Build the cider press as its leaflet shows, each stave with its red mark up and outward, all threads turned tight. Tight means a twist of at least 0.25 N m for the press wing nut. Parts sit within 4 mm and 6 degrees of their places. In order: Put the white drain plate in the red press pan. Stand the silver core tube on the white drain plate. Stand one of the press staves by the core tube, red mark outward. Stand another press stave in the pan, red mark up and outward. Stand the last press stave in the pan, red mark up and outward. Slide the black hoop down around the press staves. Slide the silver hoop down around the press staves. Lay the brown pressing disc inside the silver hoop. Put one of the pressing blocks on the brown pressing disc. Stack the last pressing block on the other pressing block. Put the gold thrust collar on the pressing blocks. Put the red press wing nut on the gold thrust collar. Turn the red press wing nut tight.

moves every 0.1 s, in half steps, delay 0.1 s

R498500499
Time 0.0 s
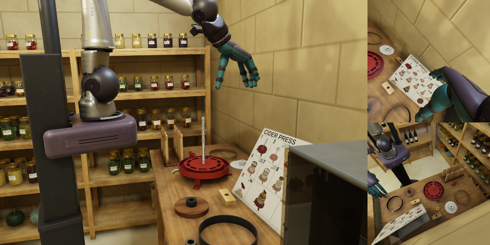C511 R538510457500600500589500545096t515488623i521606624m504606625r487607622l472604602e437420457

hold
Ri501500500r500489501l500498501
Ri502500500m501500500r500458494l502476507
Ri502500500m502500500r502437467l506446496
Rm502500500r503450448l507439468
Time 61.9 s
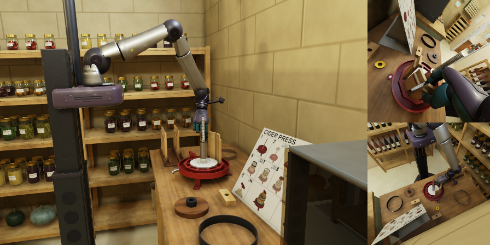C511 R522580565499600503489502401014t516531625i524560625m507560625r490540563l478539557e486455557

Ri500506500m500507500r500500502l500500501
Rl500500502
Rt499500500r500500502
R498494498r500500502
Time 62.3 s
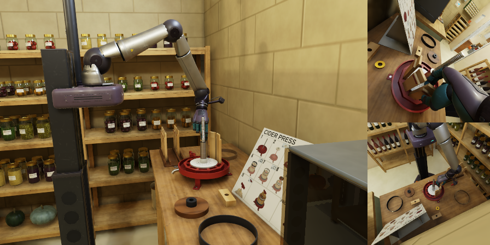C511 R522580565499600503489502401025t516527625i524566625m507567625r490540565l478539558e486455557

R498472498l501500501
R498446498
R494424502500498500500e476442493
R484418510500496500500e468436499
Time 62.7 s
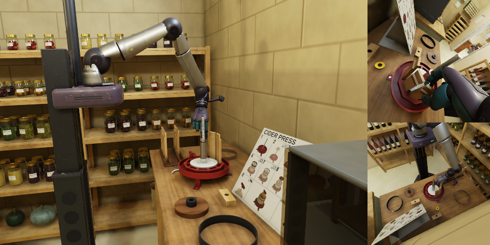C511 R522575565499600503489502401024t515527625i524566625m507567625r490540566l479539559e484449556

R453434535500482500500
R420458562500468500500
R400482577500450500500
R396498579500438498500
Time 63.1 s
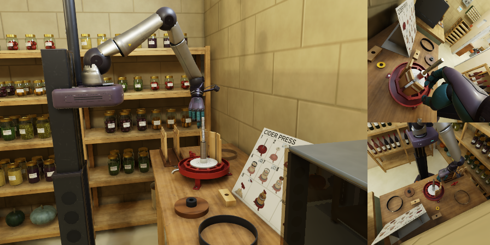C511 R513564572499600503501503400024t515527625i524566625m507567625r490540566l479539559e477439560

R404506571498432500500
R414508562498430500500
R426508554500430500500
R433510550500430500500
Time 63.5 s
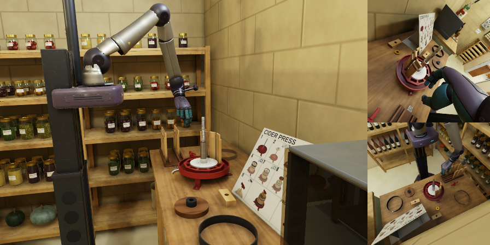C511 R497565585498600501541501409024t515527625i524566625m507567625r490540566l479539559e471435570

R437512546500430498500
R441512544500428498500
R445512538500428500500
R447512537500430500500
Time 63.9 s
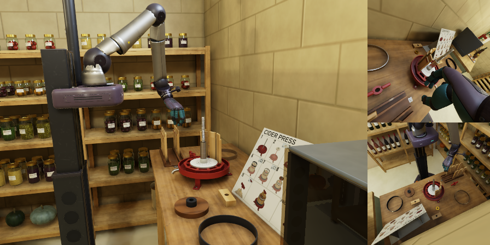C511 R485568594499600500579501439024t515527625i524566625m507567625r490540566l479539559e466434577

R451512535500430500500
R451514533502430498500
R453516531502430498500
R455520531502430500500
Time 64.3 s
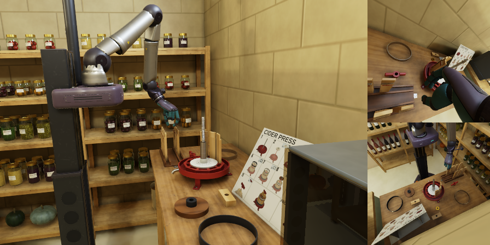C511 R477570601499600500597500477024t515527625i524566625m507567625r490540566l479539559e463434583

R459524531502430500500
R461530527502434500500
R471536517502454498500
R484534508
